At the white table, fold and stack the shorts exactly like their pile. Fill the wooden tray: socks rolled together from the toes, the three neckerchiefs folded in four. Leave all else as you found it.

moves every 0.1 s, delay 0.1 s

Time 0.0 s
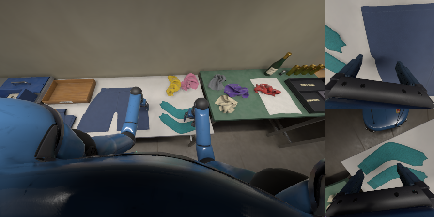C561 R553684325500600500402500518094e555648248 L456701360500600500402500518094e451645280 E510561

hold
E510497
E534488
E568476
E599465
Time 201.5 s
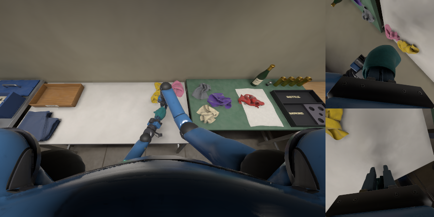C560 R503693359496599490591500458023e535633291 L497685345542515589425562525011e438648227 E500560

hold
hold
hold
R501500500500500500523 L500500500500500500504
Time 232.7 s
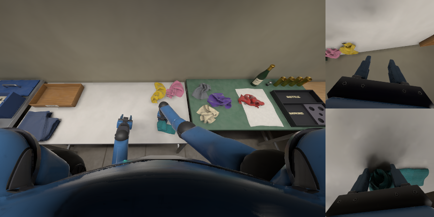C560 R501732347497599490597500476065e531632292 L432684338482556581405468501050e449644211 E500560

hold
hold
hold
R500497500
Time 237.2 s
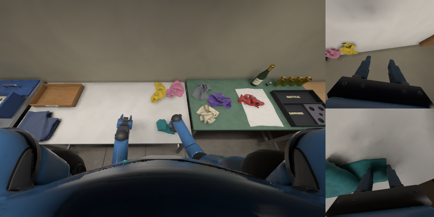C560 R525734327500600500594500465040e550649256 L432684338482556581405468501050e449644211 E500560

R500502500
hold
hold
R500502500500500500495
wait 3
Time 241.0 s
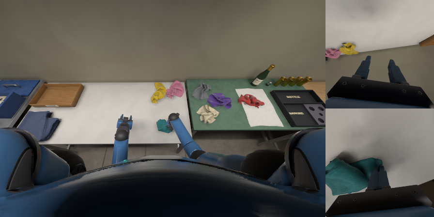C560 R520731329500600500594500466004e548648258 L432684338482556581405468501050e449644211 E500560

R497488501
R496490501500498500500
R495490502500497500500
R495490502500497500500
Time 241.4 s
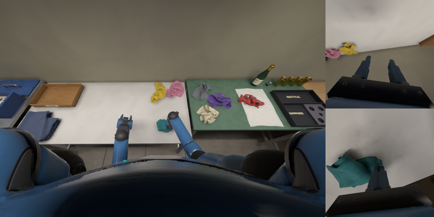C560 R518727329500600500595500469004e548648258 L432684338482556581405468501050e449644211 E500560

R494491502500497500500
R492492502500497500500
R492493502500497500500
R492494502500496500500
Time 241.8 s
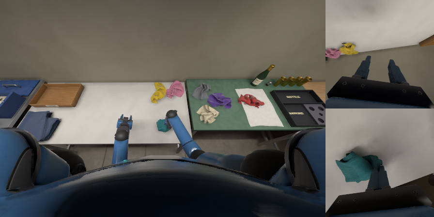C560 R515723330500600500596500473004e547648259 L432684338482556581405468501050e449644211 E500560

R491495502500496500500
R490496503500496500500
R489497503499495500500
R489497503499495501500
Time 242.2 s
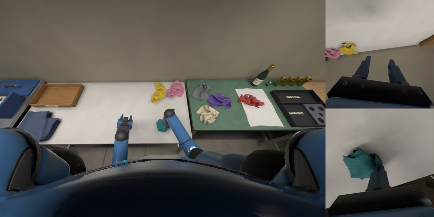C560 R511721332501600500598499480004e545647262 L432684338482556581405468501050e449644211 E500560

R489498502500495501500
R488500502501496500500
R486501503500497500500
R486501503500497500500
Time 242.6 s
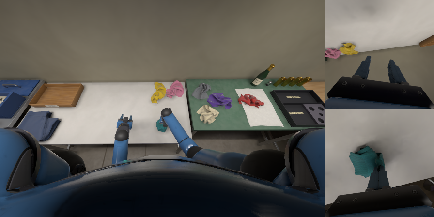C560 R506721332500600500599500485004e544647263 L432684338482556581405468501050e449644211 E500560

R485501503500496500500
R486502502500496500500
R487502502500496500500
R490501501500496500500
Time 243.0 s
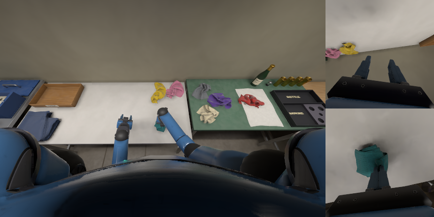C560 R499722334500600500600500492004e540645267 L432684338482556581405468501050e449644211 E500560

R494501500500497500500
hold
hold
hold
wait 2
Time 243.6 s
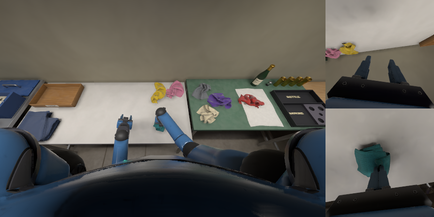C560 R498722334500600500600500494004e539645268 L432684338482556581405468501050e449644211 E500560

R498500501500500500510
R496500501500500500511
R496500500
R496500500500499500519
R496499500
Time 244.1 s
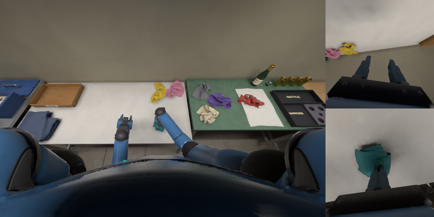C560 R496722334500600500600500494017e538644269 L432684338482556581405468501050e449644211 E500560

R496499500500500500508
R496500500
R496500500500500500508
R496500500
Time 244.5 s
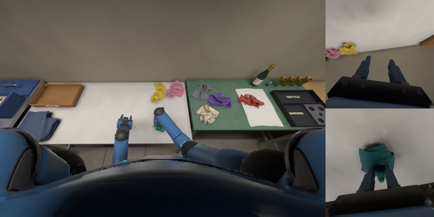C560 R495722334500600500600499495031e537644270 L432684338482556581405468501050e449644211 E500560

R496500500500500500508
R496499500
R496499500500500500507
R496500500
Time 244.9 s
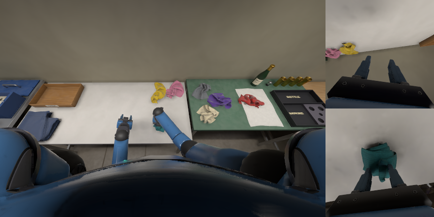C560 R493722334501600500600499495053e536643271 L432684338482556581405468501050e449644211 E500560

R496500500500500501505
R497498500
R498496500500500500505
R498495500
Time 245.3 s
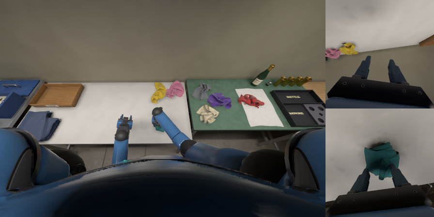C560 R491722334500600500600500495064e535643271 L432685338482556581405468501050e449644211 E500560

R498495500500500500506
R498495500
R498496500
R499498500
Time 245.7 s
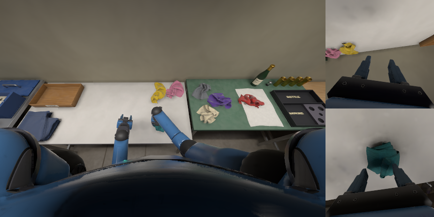C560 R490720334500600500600500495070e535643271 L432684338482556581405468501050e449644211 E500560

hold
hold
R502499500501503507496
R504498500503505514492
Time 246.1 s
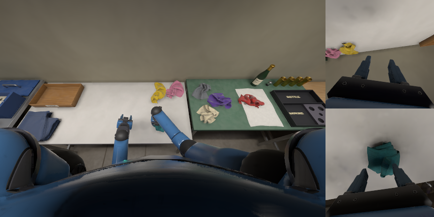C560 R490719334496600500600504493070e537644269 L432685338482556581405468501050e450644211 E500560

R508498499504506517500
R511497499503506518488
R513496499503506518500
R514496500503506517493
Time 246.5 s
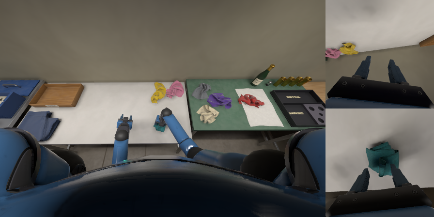C560 R494718334470595507594530485058e546648260 L432684338482556581405468501050e449644211 E500560

R513497500503507517500
R511497500503507517496
R508498499504506517500
R506499499504505516500
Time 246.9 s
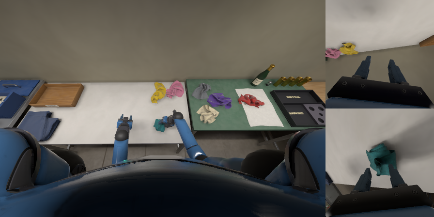C560 R499717334448584515581554478050e552649250 L432685338482556581405468501050e450644211 E500560

R503501500502504510500
R499504500
R497507500
R496508501
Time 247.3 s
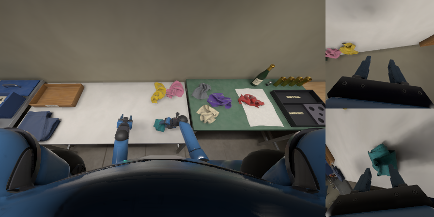C560 R500718334441579518575562477050e553649249 L432684338482556581405468501050e449644211 E500560

R495507501
R495505501
R496503501
R496501502
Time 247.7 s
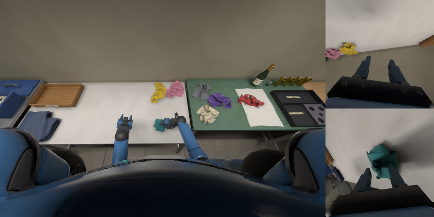C560 R498721334441579518575562477050e552649251 L432684338482556581405468501050e449644211 E500560

R494500502
R493500501
R493500501
R494500502
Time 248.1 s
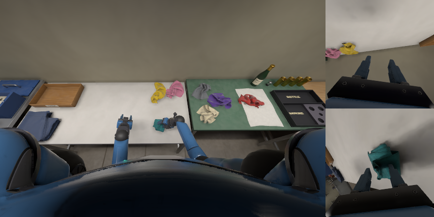C560 R495721335441579518575561477050e552649252 L432684338482556581405468501050e449644211 E500560

R494500502
R493500502
R493499502
R494499502
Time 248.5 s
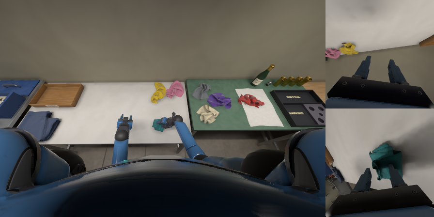C560 R492721336441579518575562477050e551649254 L432684338482556581405468501050e449644211 E500560

R494499502
R494498501
R494498501
R493498502
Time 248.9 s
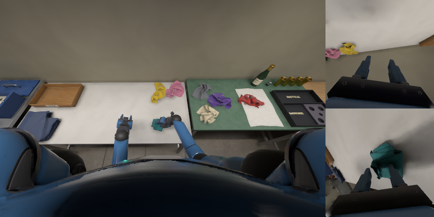C560 R489720337441579518575562477050e550649255 L432684338482556581405468501050e449644211 E500560

R493498503
R493499503
R492500502
R491501502
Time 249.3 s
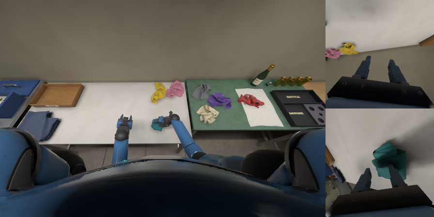C560 R486720338441579519575562477050e549648257 L432684338482556581405468501050e449644211 E500560

R491501503
R490501503
R490501503
R490501503
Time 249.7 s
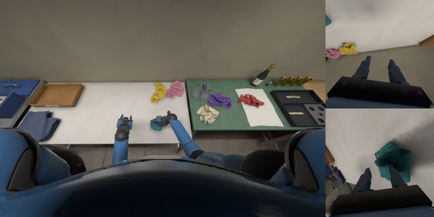C560 R482721339441579518575562477050e547648260 L432684338482556581405468501050e449644211 E500560

R493501502
R495500502
R497497501
R498493500
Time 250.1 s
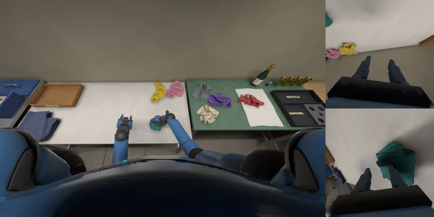C560 R479721340441579518575562477050e546647261 L432685338482556581405468501050e449644211 E500560

R499489499
R499486499
R500487500
R500490500500499499507
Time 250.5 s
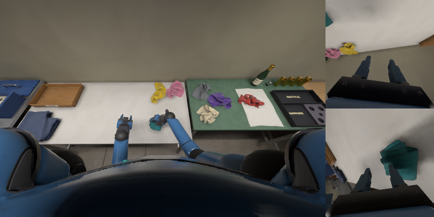C560 R479716340441579519575562477050e546648260 L432684338482556581405468501050e449644211 E500560

R504495499499499496500
R508499498497499492515
R511502498497499490500
R512502498497499490507
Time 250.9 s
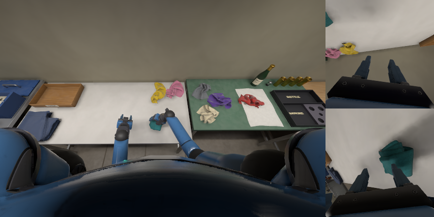C560 R482715339449585515582553476065e546648260 L432684338482556581405468501050e449644211 E500560

R514502497497498490500
R516502496497498489507
R516503496497499489500
R515503496497499490508
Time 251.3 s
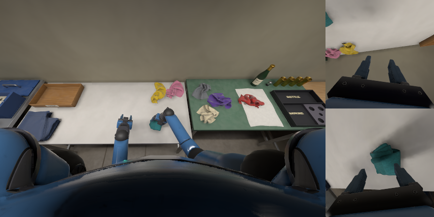C560 R488716338463592510589538476079e545647261 L432684338482556581405468501050e449644211 E500560

R515502496497498490500
R514502496497498489507
R511502497497498489500
R509501498498499490500
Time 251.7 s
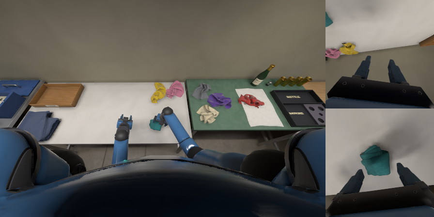C560 R494717336478597505595523477094e544647263 L432684338482556581405468501050e449644211 E500560

R506500499499499494500
hold
hold
hold
R509497502501507501497
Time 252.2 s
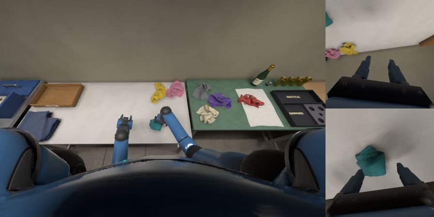C560 R496717336483599504596517478094e543646264 L432684338482556581405468501050e449644211 E500560

R518495504503514501500
R522494503504516501500
R522492503504515501500
R523491503504515502500
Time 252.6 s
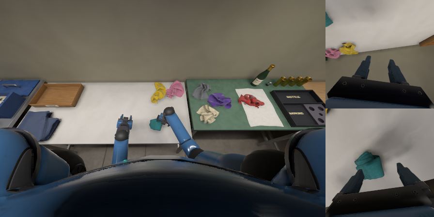C560 R502715337483598510591520463094e547648259 L432685338482556581405468501050e450644211 E500560

R522491502504516502491 L500500500499499500503
R522491501504516502500 L502500500496500498500
R522490500504515502497 L504501500493500496506
R522489500504515502500 L506502500491500496500
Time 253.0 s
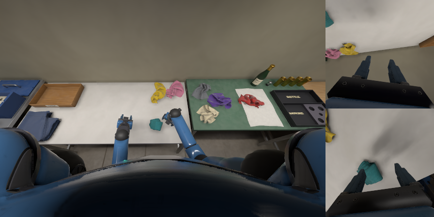C560 R513710338484596522577526442079e552649250 L432685338483559579404470502051e449644213 E500560

R522489499504516502497 L510504500490500496504
R522488498504516502500 L514505500490500496500
R522487498504515503497 L516506500491500495503
R521487497504515503500 L518507500491500495500
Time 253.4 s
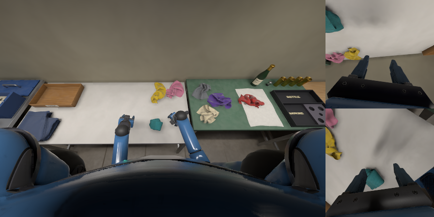C560 R523705338487594531560533427073e555650242 L437687338487571569403477505063e447646218 E500560

R521486496504515503497 L520507500490500496503
R521485495504515503500 L522508500490500496500
R521485496504516503500 L523509500491500495504
R516490498503516505500 L523509500491500495500
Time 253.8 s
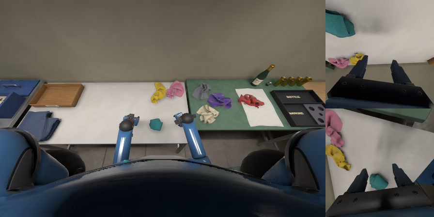C560 R532699336490591539540540418070e556649234 L446690338492581558402484508070e445648225 E500560

R511494499502517507497 L523510499490500495503
R508496500502517507500 L523510500490500495500
R508497500501517507500 L523510500491500495503
R508496501501517508500 L522509500491500496500
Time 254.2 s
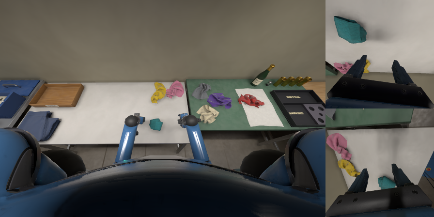C560 R537696335492589545514545412067e557649231 L456694338498589546401493509076e445649233 E500560

R508496500502517508497 L521509500490500496504
R508496499502516508500 L519509500490500495500
R508496500501516508500 L517509500491500495500
R508495500501517508500 L516509500493501497500
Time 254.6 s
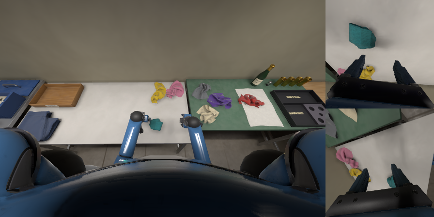C560 R541694335493587549486547413064e556648228 L465699338504594533400501509080e446650241 E500560

R508495500502517508500 L515509500495501500503
R508495499502516508500 L514510500496501501500
R509495499502516509496 L515511499495501501500
R509495499502516509500 L516512499495501501500
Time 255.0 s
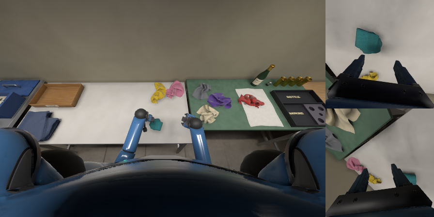C560 R544692335495585552458546421064e556648225 L472703338504597525401502510083e448649247 E500560

R508495500502516509495 L516512500496501500503
R508496499502516509500 L515512500496501500500
R508495499502516509500 L514513500495500501500
R508494499502516509500 L514513500495501501500
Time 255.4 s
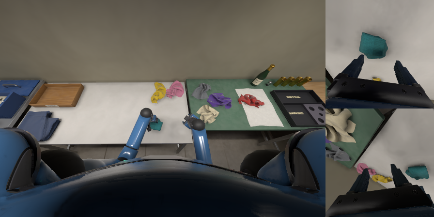C560 R548690335496583556434540436059e556647222 L479709338504598518401501511086e450649252 E500560

R508495499502515509497 L514512500496501501503
R508495498502515509500 L513511500496501501500
R508494498502516510500 L512510500496501500500
R508494499503516510500 L511509500496500500500
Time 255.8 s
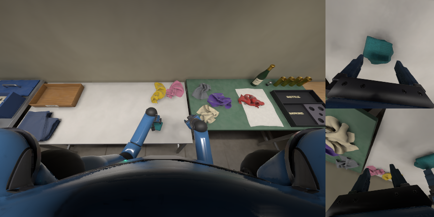C560 R552688334498581559416531455056e555647220 L485714338502599512401500513089e453648258 E500560

R508495499503515510497 L510509499495501501503
R508495498502515510500 L508507500495501501500
R508494498503515510500 L506505500496501501500
R507494498503515509500 L504504500496501501500
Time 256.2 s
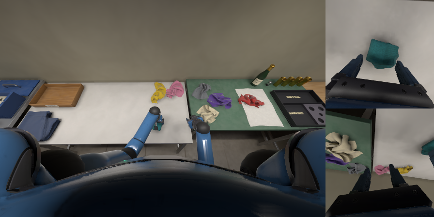C560 R555685334500578562404518478053e554646217 L489718338501600505401500514092e456647263 E500560

R507494498503515510497 L503502500496501501500
R508494498503515510500 L501501500497500500500
R508494498503513509500
R504496498502508506500
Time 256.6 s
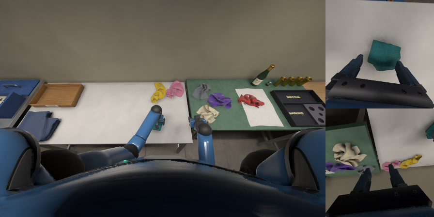C560 R559683333503575566400504501050e553645214 L490719338500600500401500514092e457646266 E500560

hold
hold
hold
L500503500500501500500
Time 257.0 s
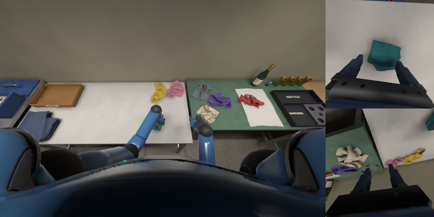C560 R559682333504575566400500505050e553645214 L490719338500600500401500514092e457646266 E500560

L499507500500502500500
L498511501500502500500
L497514501500502500500
L497515501500503500500
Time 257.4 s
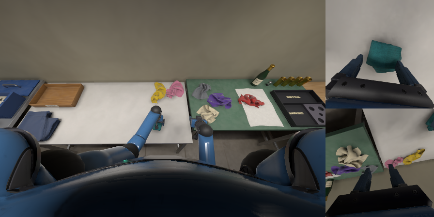C560 R559682333504575566400500505050e553645214 L489724338500600500402500517092e457646267 E500560

L498515500
L498513500
L498511500
L499509500
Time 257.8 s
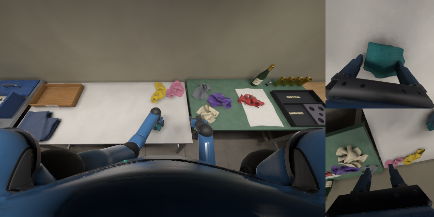C560 R559682333504575566400500505050e553645214 L488730338500600500402500519092e458645269 E500560

L499509500
L499507500
L499505499500501500500
L500504499
